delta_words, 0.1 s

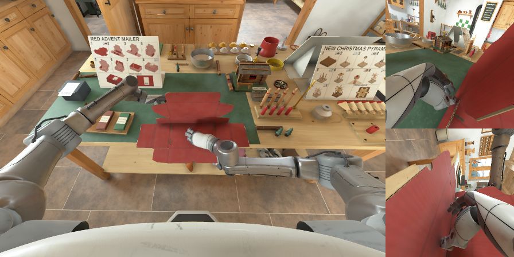R 34 652 418, 4 65 76, -98 -11 15, 69, tips 12 9 134, 25 93 135, 6 94 135, -11 94 131. L -116 600 520, 53 69 -50, -69 1 -72, 9, tips 17 -39 135, 25 -63 135, 6 -64 135, -11 -64 131. Base. Head 0 54. Camera 1429, 0 81 58, 100 0 0

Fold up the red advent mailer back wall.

R right 2 down 13 near 1 tipnear 1 tipleft 1 close 17t500507499i500495500m500497500r500500500 L left 1 down 3 near 12 tipaway 7 cw 6 tipleft 3 open 8t499508501m500500499r500500500 B500500500
